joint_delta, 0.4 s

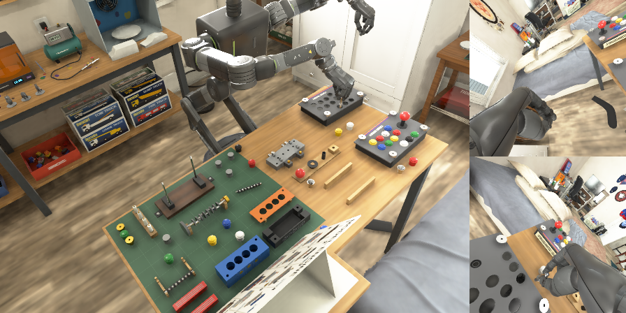R joints 107 7 -93 85 66 -71 65, 552 102 915, 0 0 -100, 94 33 0, 0, tips 15 38 125, 17 56 126, 6 45 63, -10 43 56, -22 42 51. L joints 141 101 -101 125 77 -91 39, 369 462 993, 0 0 -100, -95 -31 0, 0, tips 12 -45 121, 24 -48 125, 6 -54 126, -10 -42 61, -22 -40 55. Torso joints 195. Base. Camera 1192 -866 1735, -59 40 -70, 63 77 -10

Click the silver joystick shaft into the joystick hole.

R490422515482514531433500t502515495i502485494m500500500r500500500l501499500 L500500499500499501501501t501501501i500501500m500502499l501500499 B500500500
